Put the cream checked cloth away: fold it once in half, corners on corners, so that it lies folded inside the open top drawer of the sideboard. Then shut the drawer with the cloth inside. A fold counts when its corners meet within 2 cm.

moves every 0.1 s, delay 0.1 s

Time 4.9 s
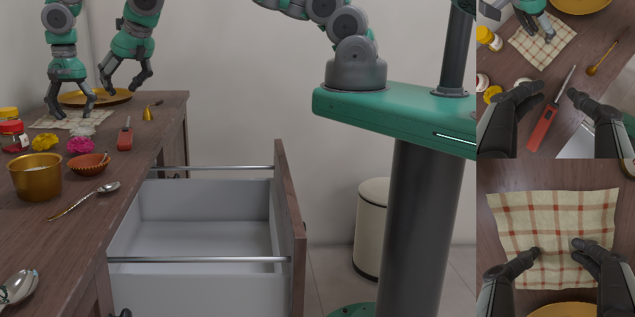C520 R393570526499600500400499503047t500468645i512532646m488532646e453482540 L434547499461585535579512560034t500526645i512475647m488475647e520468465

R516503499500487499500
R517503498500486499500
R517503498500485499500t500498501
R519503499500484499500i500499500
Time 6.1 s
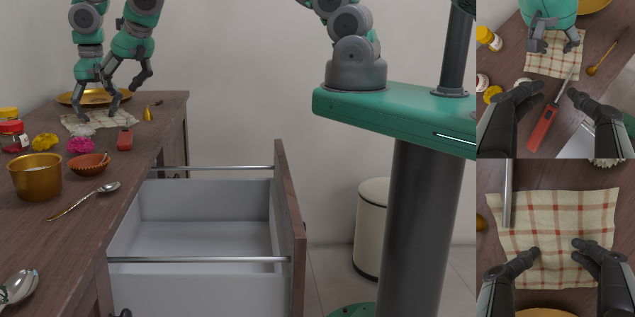C520 R410570524499600500413499451048t500467645i512532646m488532646e466471533 L434547499461585535579512560034t500526645i512475647m488475647e520468465

hold
R502503500
Rt500501500i500497500m500498500
R501503500t500505500i500494500m500495500
R499503500
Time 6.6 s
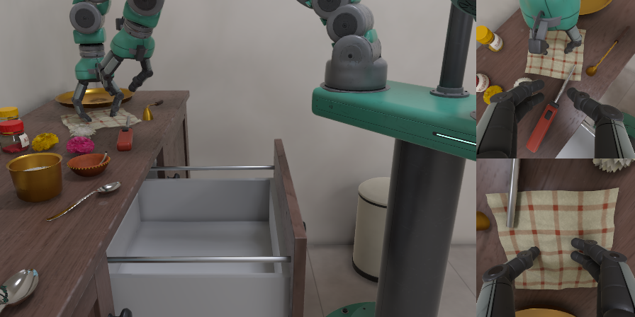C520 R411570524499600500414499450047t500467646i512531647m488531646e467471533 L434547499461585535579512560034t500526645i512475647m488475647e520468465

R499503500500500500500t500505500i500495500m500495500
Rt500506500i500495500m500495500
Ri500495500m500495500
Rt500506500i500495500m500495500
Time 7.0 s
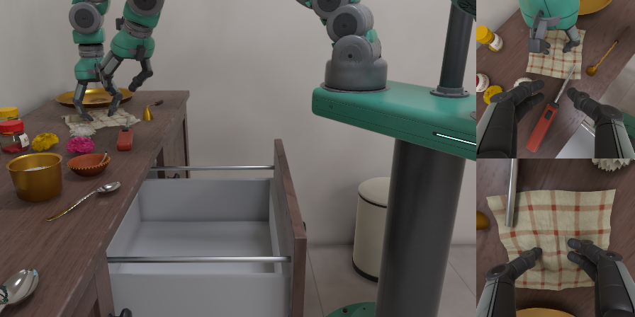C520 R410570524500600500414500450036t500471646i512526647m488525646e466471533 L434547499461585535579512560034t500526645i512475647m488475647e520467465

Rt500505500i500495500m500495500
Rt500505500i500495500m500495500
Rt500505500i500495500m500495500
Rt500505500i500495500m500495500
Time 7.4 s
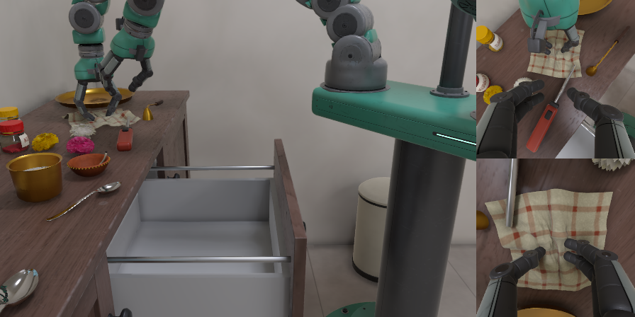C520 R410570524500600500414500450026t500476646i512520646m488519646e466471533 L434547499461585535579512560034t500526645i512475647m488475647e520468465

Rt500505500i500495500m500495500
Rt500505500i500495500m500495500
Rt500505500i500495500m500495500
Rt500505500i500496500m500495500
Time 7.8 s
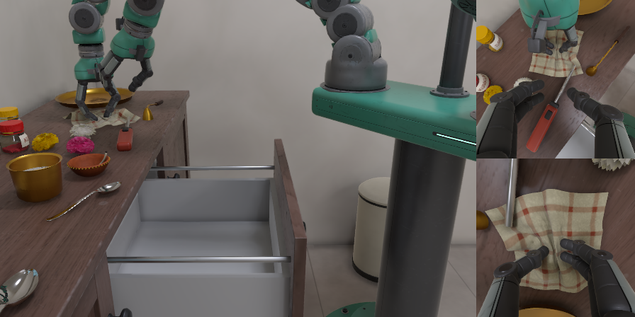C520 R410570524500600500414500450015t500482645i512514646m488514646e466471533 L434547499461585535579512560034t500526645i512475647m488475647e520468465

Rt500504500i500496500m500495500
Rt500504500i500496500m500495500
Rt500504500i500496500m500495500
Rt500504500i500496500m500495500
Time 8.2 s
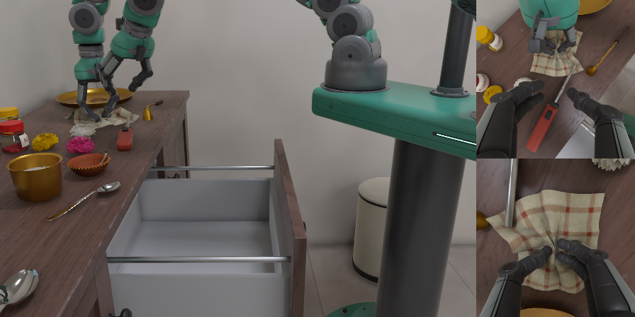C520 R410570524499600500414499450005t500487645i512510646m488508646e466471533 L434547499461585535579512560034t500526645i512475647m488475647e520467465

Rt500504500i500496500m500495500
Rt500499500i500496500m500495500
Ri500495500m500495500
Ri500495500m500496500
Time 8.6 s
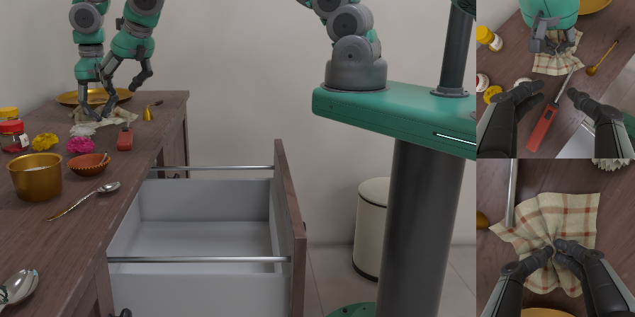C520 R410570524499600500414499449000t500488645i512506647m488504647e466471533 L434547499461585535579512560034t500526645i512475647m488475647e520467465

Ri500495500
Rt500503499i500499499m500498499
Rt500507498i500497498m500495498
Rt500509497i500496497m500494497
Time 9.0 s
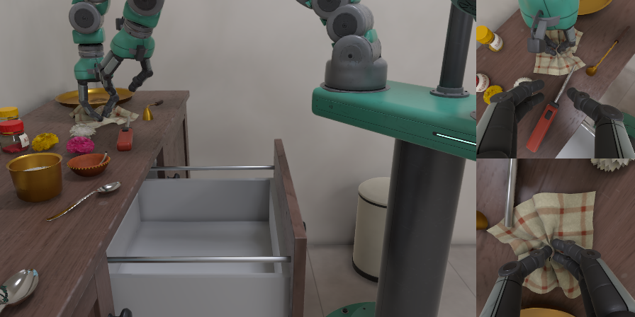C520 R410570524499600500414499449000t500487645i512503646m488502647e466471533 L434547499461585535579512560034t500526645i512475647m488475647e520467465

Rt500502498i500503499m500502499
Rt500489500i500518501m500518501
Rt500479501i500526501m500529501
Rt500478501i500525501m500528501
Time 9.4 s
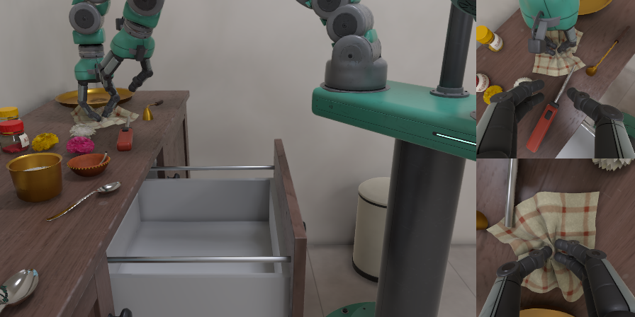C520 R410570524499600500414499450009t500483644i512511646m488508646e466471533 L434547499461585535579512560034t500526645i512475647m488475647e520468465

Rt500481501i500524500m500526500
Rt500486500i500519499m500520499
Ri500515499m500515499
Rt500493500m500510499
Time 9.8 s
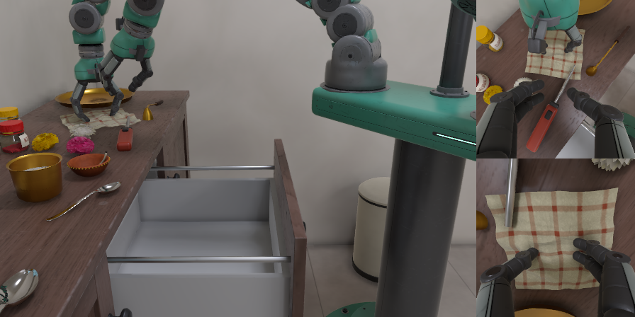C520 R410570524499600500414499449056t500464645i512537646m488537646e466471533 L434547499461585535579512560034t500526645i512475647m488475647e520468465

Rt500500501i500500501m500500501
Rt500507500i500492501m500492501
Rt500511499i500488500m500488500
hold
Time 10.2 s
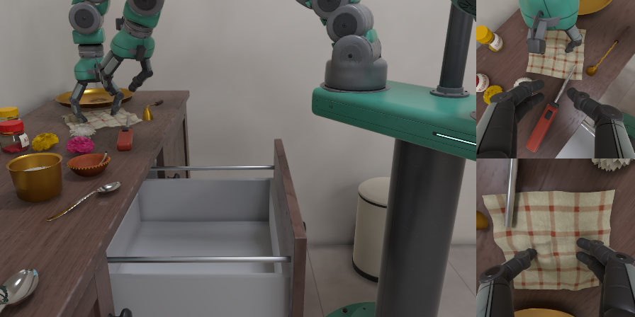C520 R410570524499600500414499449056t500465645i512538646m488538646e466471533 L434547499461585535579512560034t500526645i512475647m488475647e520468465

Rt500507499i500492499m500492499
Rt500504500i500494500m500494500
Rt500502500m500496500
Rt500500501i500498501m500498501
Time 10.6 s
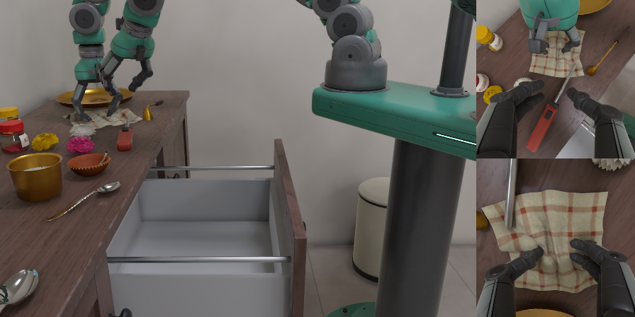C520 R410570524499600500414499450038t500473644i512529645m488529645e466471533 L434547499461585535579512560034t500526645i512475647m488475647e520467465

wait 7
R500502500i500499500m500499500
R499502499t500504500i500496500m500497500
R498502499t500507499i500494499m500494499
R498502499t500508498i500494499m500494499
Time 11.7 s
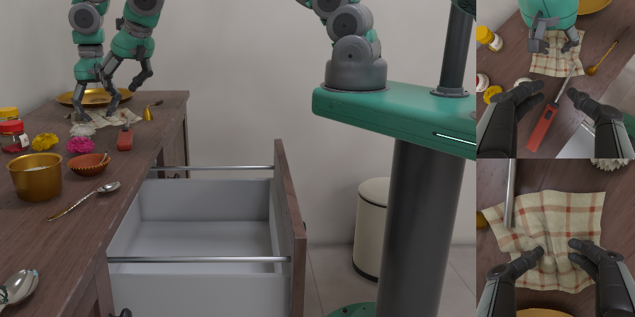C520 R410570524499600500414499449034t500475645i512526646m488526646e466472533 L434547499461585535579512560034t500526645i512475647m488475647e520467465

R498502499t500507498i500494499m500494499
R498502498t500505499m500495499
Ri500496500m500496500
R499501498t500503500i500496500m500497500
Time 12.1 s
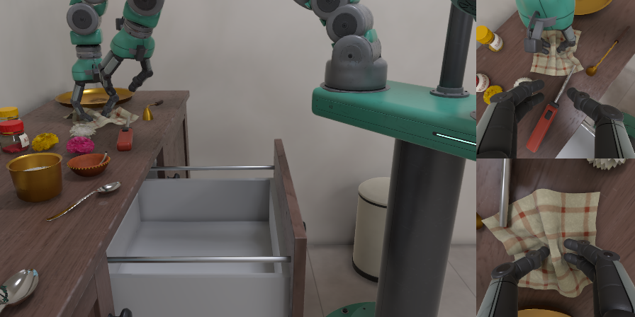C520 R409571523499600500414499450020t500483643i512520645m488519645e465472534 L434547499461585535579512560034t500526645i512475647m488475647e520467465

R498501498t500503500m500497500
R498501498t500503500i500497500m500497500
R498501499t500503500i500497500m500497500
R498501499t500503500
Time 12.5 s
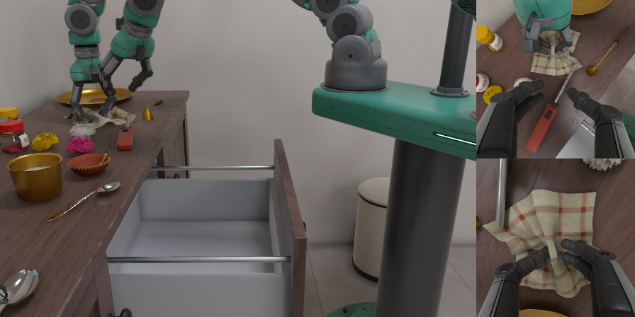C520 R408571523499600500414499449012t500486643i512516644m488515645e464473534 L434547499461585535579512560034t500526645i512475647m488475647e520467465

Rt500503500i500498500m500498500
Rt500503500i500498500m500498500
Ri500498500m500498500
Rt500502500i500498500m500497500
Rt500502499i500498500
Ri500498500m500498500
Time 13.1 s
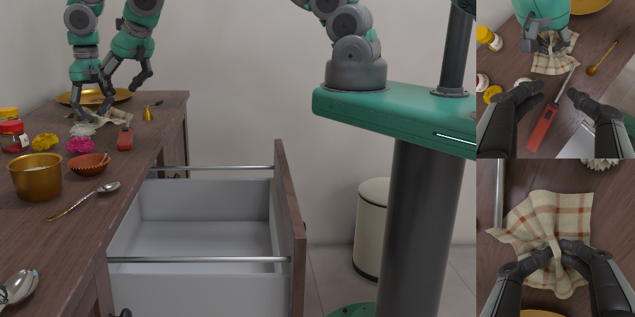C520 R407571522499600500414499449004t500490643i512512644m488511644e464474534 L434547499461585535579512560034t500526645i512475647m488475647e520468465

Rt500502500i500498500m500498500
Ri500498500
hold
Rt500501500m500499500
Rt500499501i500500501m500500501 L499501500t500502500i500498500m500498500
R498501501t500498501i500501501m500501501 L493505503501499501500t500507500i500493500m500493500
R495501502t500497501i500502501m500502501 L486510506502498502500t500512500i500488500m500488500
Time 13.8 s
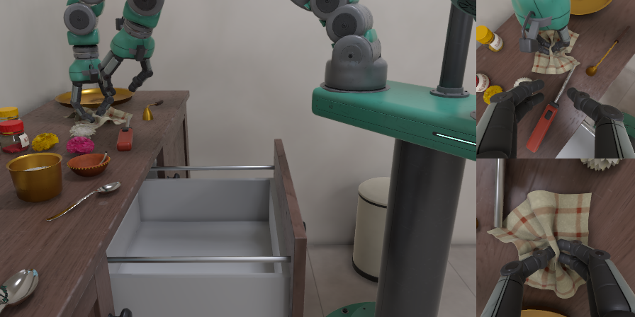C520 R407571522499600500414499449000t500492643i512510644m488509644e464474534 L434547499461585535579512560035t500527645i512475647m488475647e520468465

R492502503t500497501i500502501m500502501 L480514508503498502500
R491502503 L477515509503498503500
R493501502496500499500t500498502i500503502m500503502 L477516510503498504500t500502500
R495501502491499498500 L478517512503497504500i500499500m500499500
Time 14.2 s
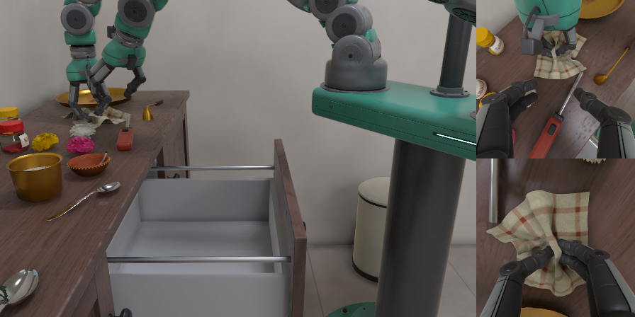C520 R405571523500600500414500450002t500490643i512510645m488509645e462475536 L426552502458583537577511562057t500538645i512464647m488464647e515476464

R498501502486499496500t500498501 L480517514503497504500
R499501502483499495500t500499501 L483517516504498504500
R499502502482499494500 L486513516503498504500
R499502502482499494500e489520542 L490514514503498502500
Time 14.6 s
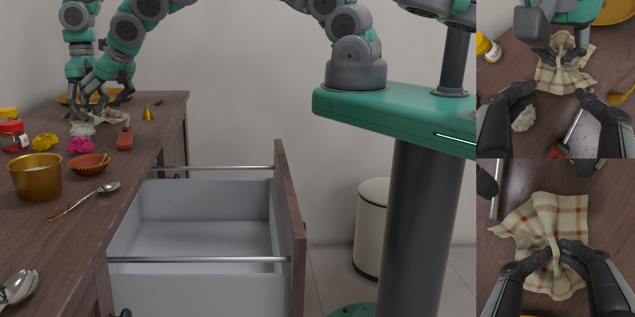C520 R404570524504598483414495449005t500489645i512512646m488510645e458477547 L418559508453579539575512565058t500538645i512463647m488463647e510487466

R499502502483499495500m500502501 L495510510
R499502502485498496500 L498504504501499501500
R500503501490499497500
hold
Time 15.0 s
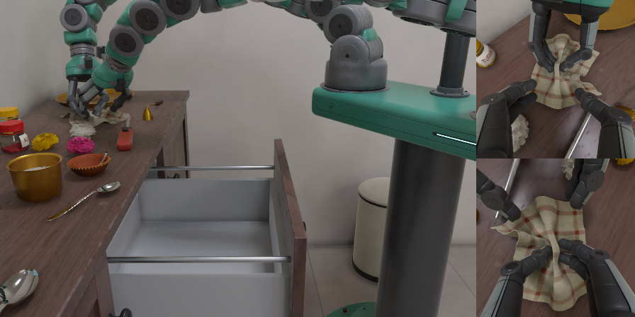C520 R404570524511592462414489450005t500488645i512512647m488509645e455484562 L415563512450577541573512567058t500538645i512463647m488463647e509492468

hold
L499506500t500502500i500498500m500498500
L499511500t500503500i500497500m500497500
L499513500
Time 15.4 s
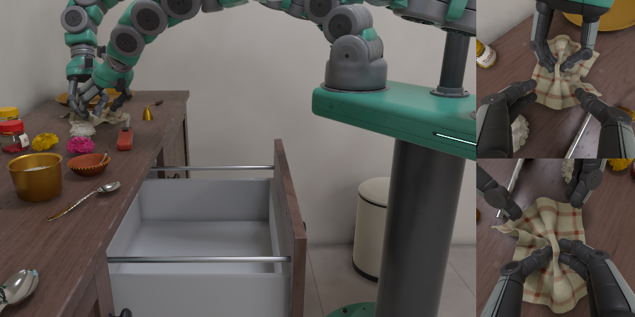C520 R404570525512590458414488450005t500488645i512512647m488509645e454485564 L415563512450577540573512567058t500538645i512463647m488463647e509492468

L499512500
L499512500
L499511500
L499506499
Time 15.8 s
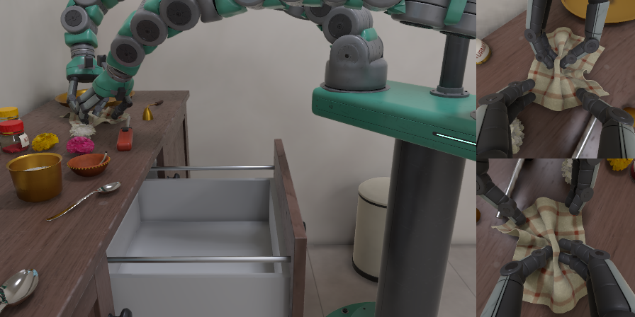C520 R404570525512590458414488450005t500488645i512512647m488509645e454485564 L415568512450577540573512567063t500541645i512461647m488461647e508496468

L498503497499500500500t500497500i500503500m500503500
L498502494t500495500i500505500m500505500
L497502492499500501500i500505500m500505500
L496502492t500495500i500504500m500504500
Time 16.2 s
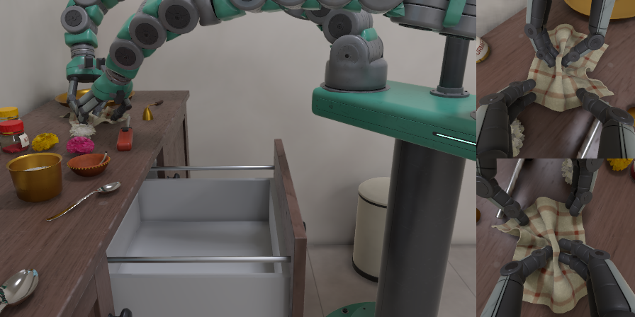C520 R404570525512590458414488450005t500488645i512512647m488509645e454485564 L414569511450577540573512567060t500540645i512463647m488463647e507497468

L495502494499501501500t500498500i500502500m500502500
L495502494498501501500t500494499i500504499m500504499
L494502494t500490499i500507499m500507499
Lt500490499i500507499m500507499
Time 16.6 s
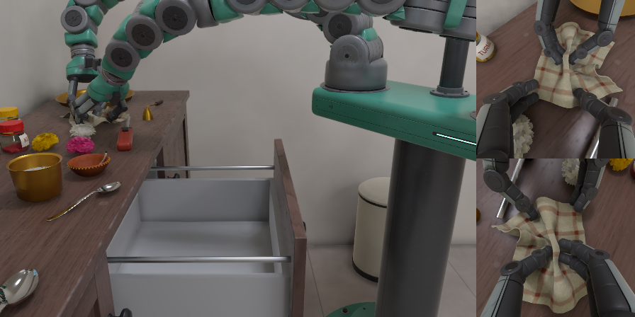C520 R404570525512590458414488450005t500488645i512512647m488509645e454485564 L413569508450577540573513567053t500537645i512467647m488467647e507498466

Lt500501501i500498501m500498501
L499501499i500496501m500496501
Lt500506501
L500501501t500506501i500498500m500498500
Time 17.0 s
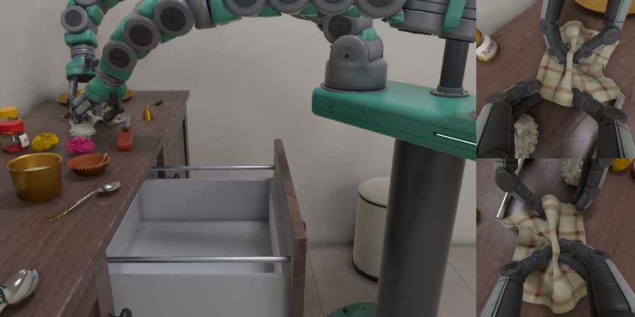C520 R404570525512590458414488450005t500488645i512512647m488509645e454485564 L411569507449577539573514567045t500531645i512469647m488469647e506499465

L502499504500501502500t500512501i500493500m500493500
L504497506500502503500t500520501i500488500m500488500
L505494507500503502500t500526499i500484500m500484500
L506492508501502501500t500523498i500487500m500487500
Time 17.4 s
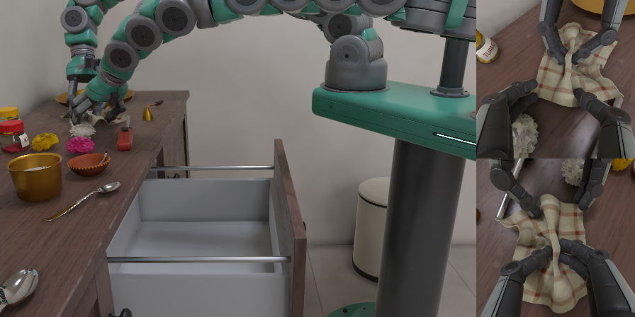C520 R404570525512590458414488450005t500488645i512512647m488509645e454485564 L412569508448576540574516566062t500541646i512462647m488462647e507498465

L505492506501502501500t500507499
L504494507501502501500t500496500
L502497504502502501500t500492501
L501499502502502501500
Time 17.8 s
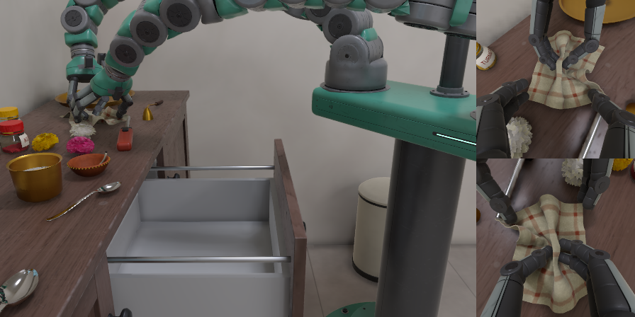C520 R404570525512590458414488450005t500488645i512512647m488509645e454485564 L414566511448574542575516564091t500558645i512450647m488450647e509496465

L500501500
L499503501501500500500
L498505500
L498507498501499499500
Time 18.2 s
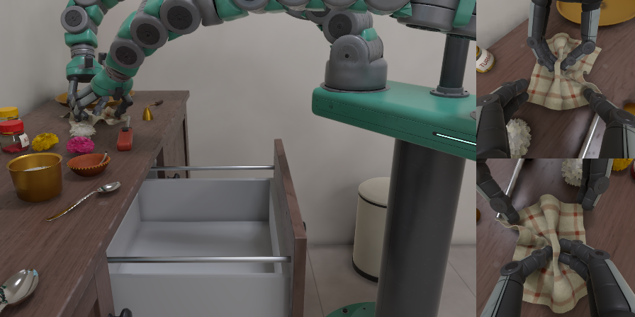C520 R404570525512590458414488450005t500488645i512512647m488509645e454485564 L414566511448573545576516563086t500552646i512449647m488449647e509497464

L498508497501499499500
L497508497
L497505497
L497503495500500500500
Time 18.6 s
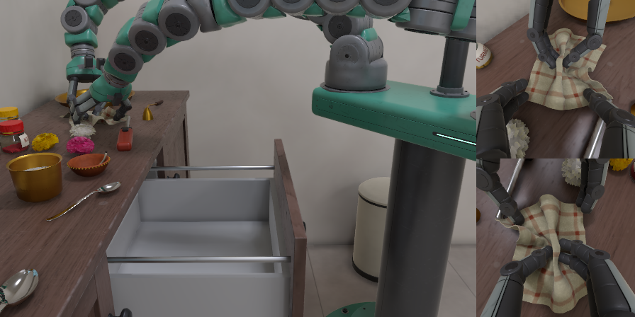C520 R404570525512590458414488450005t500488645i512512647m488509645e454485564 L413569511449573545576514564086t500553646i512449647m488449647e508500463

L496503493
L494502490
L493502489t500496500
L492502489
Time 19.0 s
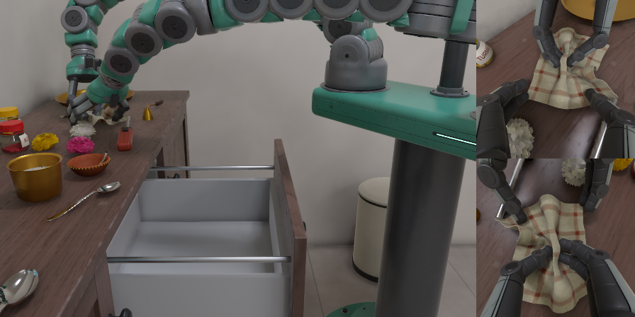C520 R404570525512590458414488450005t500488645i512512647m488509645e454485564 L412569509449573546576512564088t500555645i512449647m488449647e507502461

L491502491
L491502491t500496501
L492502493
L495502495
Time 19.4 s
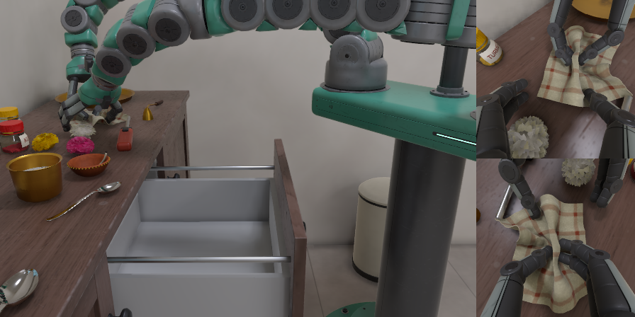C520 R404570525512590458414488450005t500488645i512512647m488509645e454485564 L409569505449573546576513564086t500553645i512449647m488449647e505505459

hold
Lt500496500
L498502499
Lt500495500
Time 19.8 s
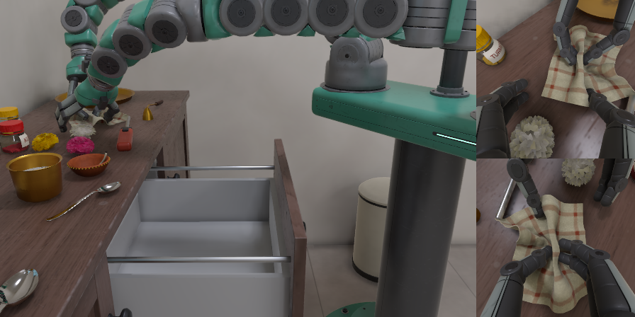C520 R404570525512590458414488450005t500488645i512512647m488509645e454485564 L408569504449573546576512564087t500553646i512449647m488449647e504506458

Lt500494500i500502500m500502500
L501499501t500490500i500507499m500507499
L504497504498499500500t500487501i500511500m500511500
L506496505497499500500t500490500i500512500m500512500
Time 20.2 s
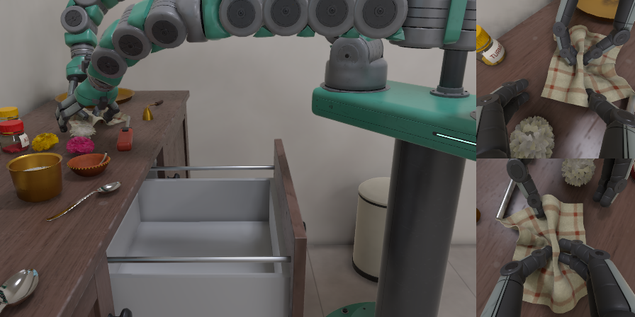C520 R404570525512590458414488450005t500488645i512512647m488509645e454485564 L408569504450573546576512564081t500550645i512452647m488452647e504506459

L507498506498500499500t500494500i500512500m500512500
L506500505498500499500t500497500i500512500m500512500
L506499507498500499500t500493500i500512500m500512500
L506499507498500499500t500488500i500512500m500512500
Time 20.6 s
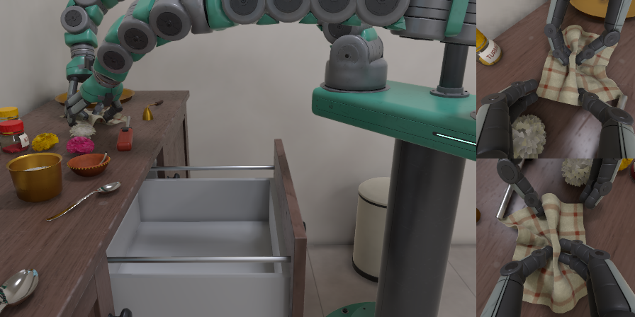C520 R404570525512590458414488450005t500488645i512512647m488509645e454485564 L410568506450575544576513564056t500539646i512466647m488466647e505502461

L506500505t500488500i500511500m500511500
L506501506498500498500t500488500i500505500m500505500
L506502506t500494500i500504500m500504500
L506502507498500499500t500494500
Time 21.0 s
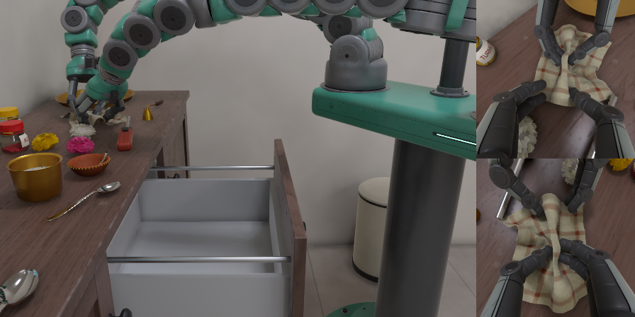C520 R404570525512590458414488450005t500488645i512512647m488509645e454485564 L413568508451576542576514564030t500526646i512479647m488479647e506498464

L506502505499500499500t500497499i500503499m500503499
L505501505499501499500t500494498i500506498m500506498
L503501503498501499500t500499500i500501500m500501500
L502501503498501499500i500499501
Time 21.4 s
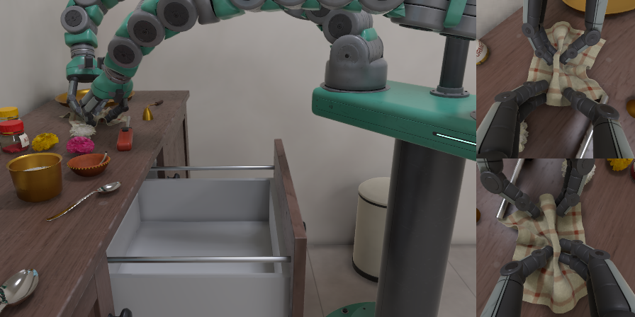C520 R404570525512590458414488450005t500488645i512512647m488509645e454485564 L415569511452578540576514563021t500520645i512482646m488482646e507496467

L502500503498501498500m500498501
L502500502
L503500504499501499500
L502501502498501499500
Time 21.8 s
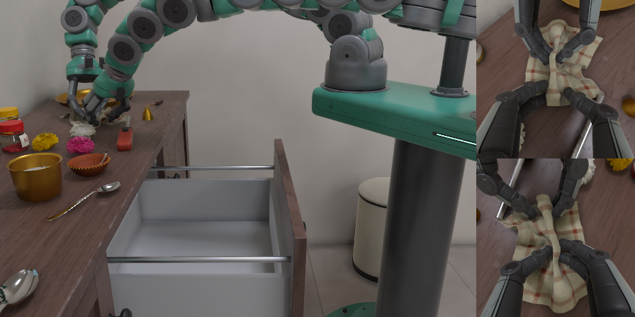C520 R404570525512590458414488450005t500488645i512512647m488509645e454485564 L416569512454580539577514562022t500520645i512481647m488482646e507496469

L502501503498501499500
L502501502498501499500
L502500502498502499500
hold
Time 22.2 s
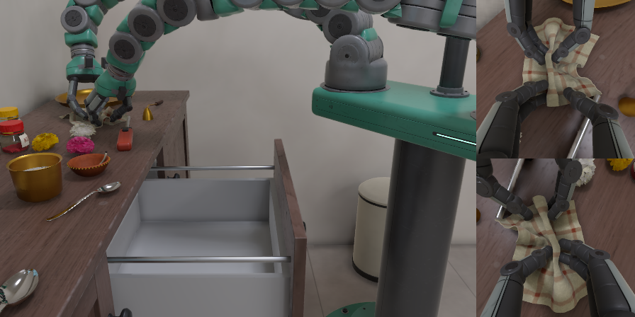C520 R404570525512590458414488450005t500488645i512512647m488509645e454485564 L417569513456581538578515560022t500520645i512481647m488482647e507496470

hold
hold
hold
L501502501499500501500
L501503501497500503500t500497500i500503500m500503500
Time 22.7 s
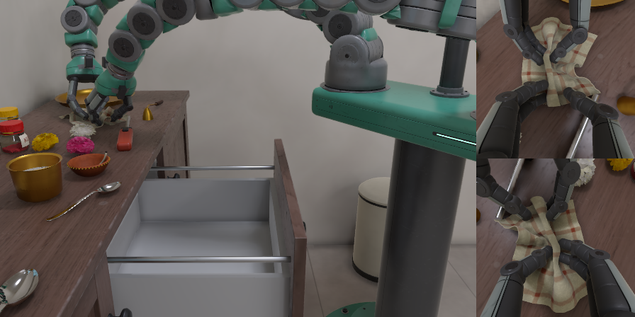C520 R404570525512590458414488450005t500488645i512512647m488509645e454485564 L418569513457582537579515559022t500520645i512481647m488482647e507496471

L501502502497501503500t500495500i500505500m500505500
L501502502497502502500i500506500
L502502502498502502500t500496500m500504500
L502502502498502502500t500499499i500502499m500502499
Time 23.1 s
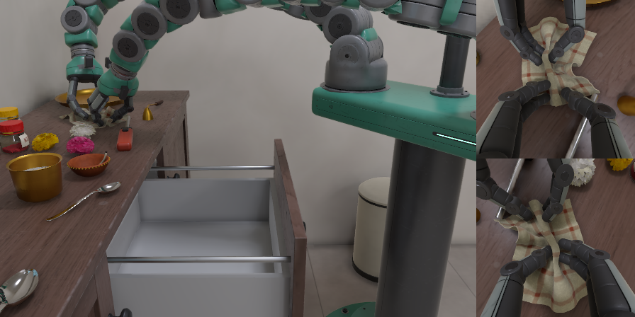C520 R404570525512590458414488450005t500488645i512512647m488509645e454485564 L418570514455582535580519557014t500516645i512485647m488485647e508494472

L502502502t500496498i500504498m500505498
Lt500493498i500506498m500508498
Li500506498m500508498
L501502500
